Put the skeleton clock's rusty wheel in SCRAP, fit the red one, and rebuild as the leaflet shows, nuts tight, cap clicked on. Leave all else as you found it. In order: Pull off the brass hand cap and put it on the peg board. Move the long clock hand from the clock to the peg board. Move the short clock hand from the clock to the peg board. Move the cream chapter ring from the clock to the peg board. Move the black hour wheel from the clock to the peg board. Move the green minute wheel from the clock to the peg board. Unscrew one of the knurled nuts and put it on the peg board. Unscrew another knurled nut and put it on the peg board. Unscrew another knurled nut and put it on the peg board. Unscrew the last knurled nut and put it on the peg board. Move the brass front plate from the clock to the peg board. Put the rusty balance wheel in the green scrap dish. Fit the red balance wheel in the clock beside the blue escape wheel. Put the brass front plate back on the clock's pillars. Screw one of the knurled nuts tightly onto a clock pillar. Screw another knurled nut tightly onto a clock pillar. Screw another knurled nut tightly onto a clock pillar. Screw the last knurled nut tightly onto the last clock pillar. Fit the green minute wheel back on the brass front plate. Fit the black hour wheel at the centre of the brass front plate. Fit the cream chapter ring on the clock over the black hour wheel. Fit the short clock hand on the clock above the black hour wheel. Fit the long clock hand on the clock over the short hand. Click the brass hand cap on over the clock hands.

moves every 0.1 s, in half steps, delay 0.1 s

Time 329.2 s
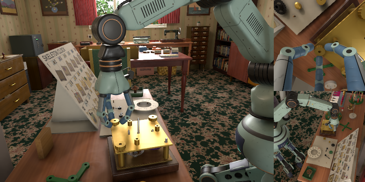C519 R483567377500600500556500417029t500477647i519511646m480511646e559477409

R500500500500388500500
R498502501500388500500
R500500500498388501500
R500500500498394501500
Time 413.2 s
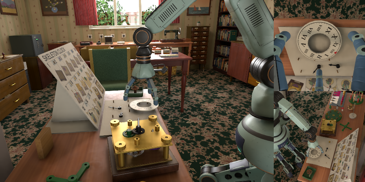C519 R506577446500600500461500408139t500422647i567539647m433539647e577462435

R500536500
R500524500
R500512500
hold
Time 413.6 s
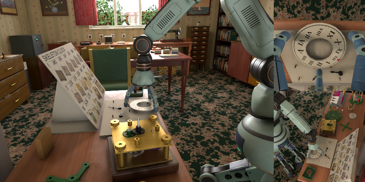C519 R506584446500600500461500408139t500422647i567539647m433539647e573465436

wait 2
Rt500513500i491495499m509495499
hold
Rt500511499i491495499m509495499
Rt500497500i499499500m501500500
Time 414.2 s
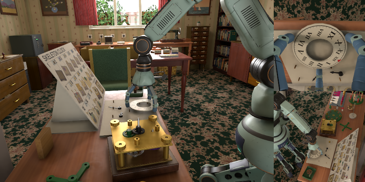C519 R506584446500600500461500408123t500432646i561536646m439535646e573465436

Rt500498501i494496502m506497502
Rt500504502i489493503m510494503
Rt500507502i487493503m513493503
Rt500508502m511494502
hold
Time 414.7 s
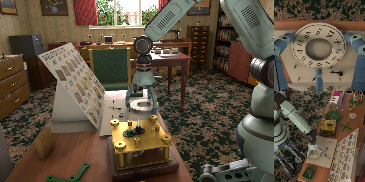C519 R506584446500600500461500408122t500429647i560534647m441533647e573465436

hold
R500482500
R500464500
R502446499500504500500
R502434499500512500500
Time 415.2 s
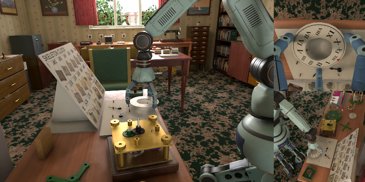C519 R506579446500600500460500408122t500429648i560534647m441533647e575464436

R498418496500518500500
R499410489499524498500
R498416467499526498500
R496430441500526500500
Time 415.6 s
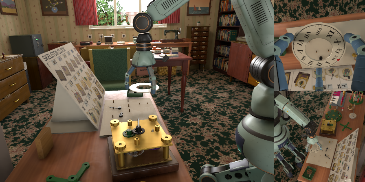C519 R506561444500600500447500415122t500429648i560534647m441533647e583459434

R494456415500526500500
R492478400499528498500
R492494391499530498500i489493501
R492500391500528500500
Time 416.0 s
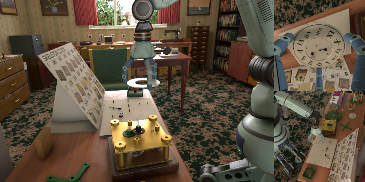C519 R505553425500600500431501428122t500429648i560534647m441533647e586457430

R492500391500528500500
R493500388497528499500
R492500391497528499500
R492502391498530501500
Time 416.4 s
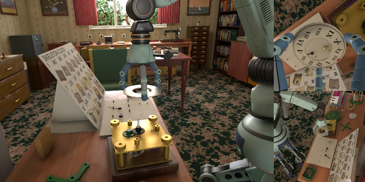C519 R503553401500600501417501444122t500429648i560533647m441533647e582459424

R491500389498530501500
R492502391498528501500
R492514395497528499500
R494528408497526499500
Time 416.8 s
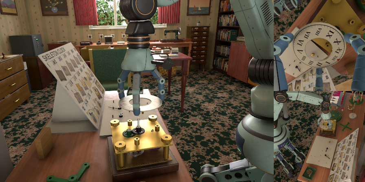C519 R501554377500600501407500464122t500429648i560533647m441533647e576463416

R495540439500520500500
R498542471500514500500
R498526492
R500510500498502501500
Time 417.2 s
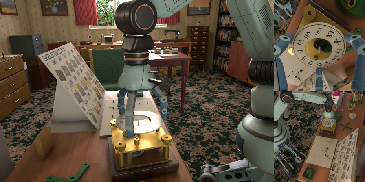C519 R500562365501600501403501477122t500429648i560533647m441533647e570468408

hold
hold
hold
R498500501500502500500
R496504502500504500500
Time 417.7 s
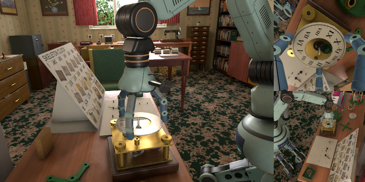C519 R500562366500600500403500477122t500429648i560533647m441533647e570468408

R496506502
R498508501
R500508500
R500508500
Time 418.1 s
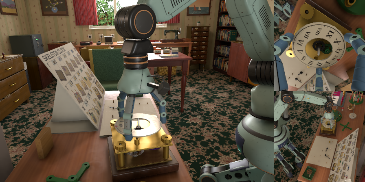C519 R500564366500600500402500479122t500429648i560533647m441533647e569468408

R500508500
R500508500
R500508500
R500506500
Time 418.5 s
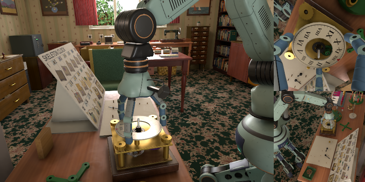C519 R500566366500600500402500479122t500429648i560533647m441533647e569469408

R500504500
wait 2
Rt500504501i495497501m505497501
Rt500501500i500500501m500500501
Rt500498500i502501500m498501500
Rt500496500i503502500m497502500
Rt500494500i505503500m495503500
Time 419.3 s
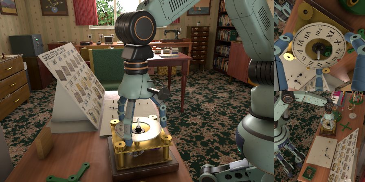C519 R500566366500600500402500479125t500428647i562534647m439534648e568469408

Rt500496500i504503500
Rt500499499m497502499
Ri502503499
Rm499501499
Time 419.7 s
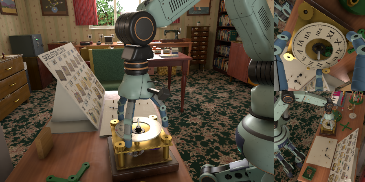C519 R500567366500600500402500479135t500424647i565536648m434537647e568469408

Ri502504499
R500490500i502504498
R500476500i503505498
R500468500i502503499
R499466498i500499500
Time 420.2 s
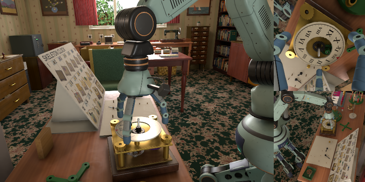C519 R500563366500600500402500479138t500424647i567540646m434538646e569468408

R500474500
Ri499498501
R500498500
hold
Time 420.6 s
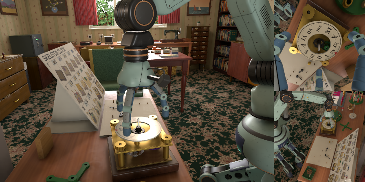C519 R500559366500600500402500479137t500423646i567538647m434538646e571467409

hold
R494484514t500512500i490494500m511494500
R489470535
R480474565t500510500i491495500m511494500
R472486589500498500500t500505500i491495500m511494500
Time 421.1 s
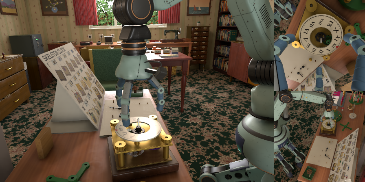C519 R498555371500600500402500479116t500434647i558533647m443532647e571466411

R468494603t500504500i490495500m511494500
R467498608t500505500i490495500m511494500
R468500607t500507500i490495500m511494500
R467500605500498500500t500508500i490494500m511494496
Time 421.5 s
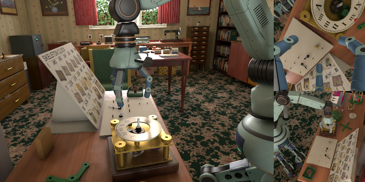C519 R491554393500600500402500478094t500440647i547527647m456525647e571465418

R466504604t500509500i490494496m510494492
R467510601t500509500i490494492m512493487
R472532592t500508500i489493487m510494490
R477558573503498501500t500512493i490494489m509495494
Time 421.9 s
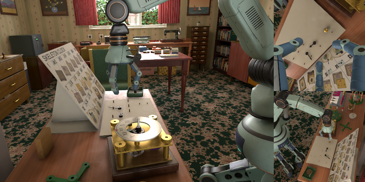C519 R485555416501600499403500477064t500452647i533519641m471517636e568467425

R485580544t500512490i491494494m509495498
R494588519t500512488i491495498m505497499
R498578505t500511492i495497500m505497500
R500556500t500509496i495497500m503498500
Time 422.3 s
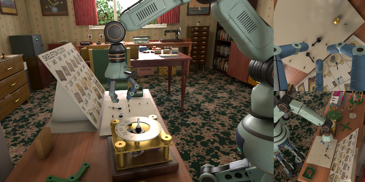C519 R482573424501600500403501476038t500467635i522512633m479512633e562472428

R502530499t500507499
Rt500505500
R500500500t500504500
Rt500504499i498499499m501499499
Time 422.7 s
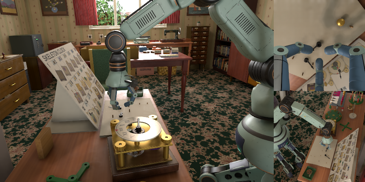C519 R482578424500600500403500476028t500476633i518510633m482510633e559475428

R500502500i499500500m501500500
R502514499t500502499i497498499m503498499
R503528501t500499500i499500500m500501500
R503538501500498500500t500501500i501500500m499500500
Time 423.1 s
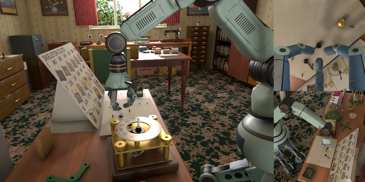C519 R482580424500600500403500476023t500479632i516509632m484509632e559475428

R501542502
R500536500
R500524500
hold
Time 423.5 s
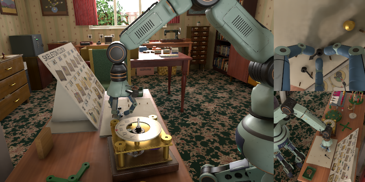C519 R482588424500600500403500475024t500480632i518510633m482510632e556478428

R500504500
hold
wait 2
Rt500505500i496498500m504498500
hold
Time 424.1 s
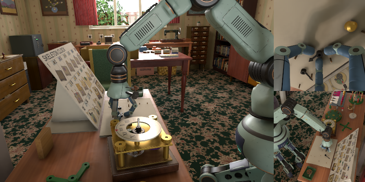C519 R483589424500600500403500475024t500480632i518510632m482510632e556478428

Ri496498500m504498500
Rt500504500i496498500m504498500
Ri496498500m504498500
Rt500504500i496498500m504498500
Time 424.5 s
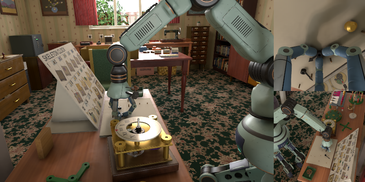C519 R483589424500600500403500475014t500485632i513507632m487507632e556478428

R500500500t500500499i499499499m501500499
Rt500502498i496498497m504498497
Rt500503497i495497496m505497496
hold
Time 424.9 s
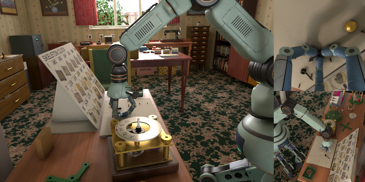C519 R483589424500600500403500475011t500486632i512507633m488507632e556478428

hold
R500482500m504498497
R500460500
R502442499500498500500t500502499
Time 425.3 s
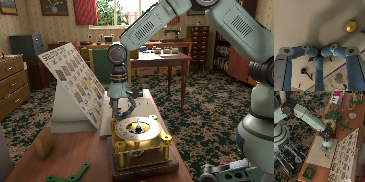C519 R482588424500600500403500475010t500487632i511507632m489506632e556478428

R502430499500496500500
R501416497500494500500
R503408492500492500500
R508412473500492500500
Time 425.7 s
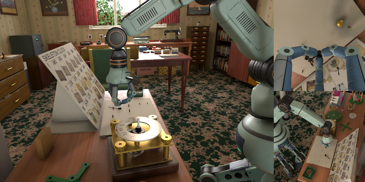C519 R483573424500600500404500473010t500487632i511506632m489506632e562472428

R515424447499492498500
R525450419499490498500
R532478402500490500500
R533492392500490500500
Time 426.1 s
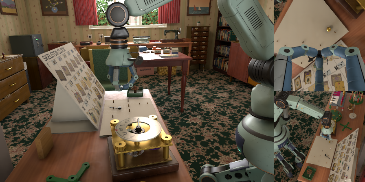C519 R486557413500600500406500466010t500487632i511506632m489506632e569467425

R532500390499490498500
R533502392499490498500
R535502391499492498500
R533502392498492501500
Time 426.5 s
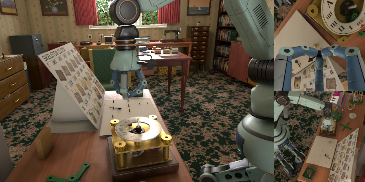C519 R493556390500600501409500459010t500487632i511506632m489506632e571465418

R532506397498490501500
R523516424499492498500
R513522452499496498500i496497497m503497498
R507516478
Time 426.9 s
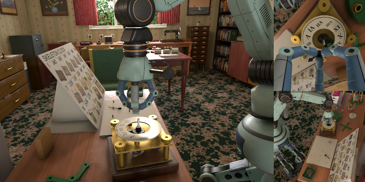C519 R500558368500600501411500454010t500487632i511506632m489506632e571467410

hold
R500500500
hold
hold
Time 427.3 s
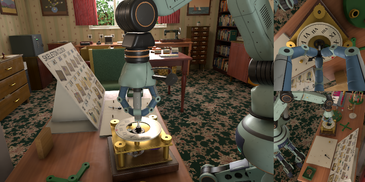C519 R501560366500600500412500453010t500487632i511506632m488506632e571467409

R500502500
R500504500
R500508500
R500510500
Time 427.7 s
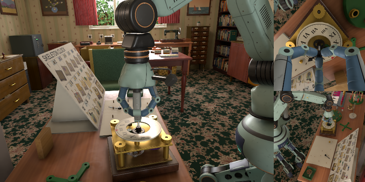C519 R500560365500600500412500453010t500487632i511506632m488506632e570467409

R500510500
R500510500
R500510500
R500510500
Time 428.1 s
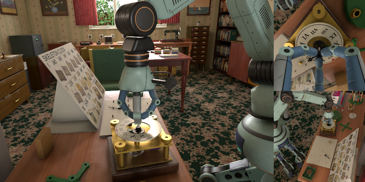C519 R500562365500600500412500453010t500487632i511506632m488506632e570468408

R500510500
R500510500
R500508500
R500508500
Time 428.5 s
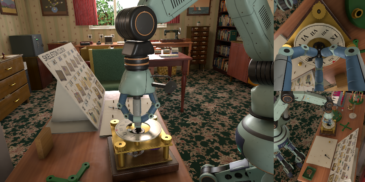C519 R500564365500600500412500453010t500487632i511506632m488506632e569468408

R500510500
R500510500
R500510500
R500508500
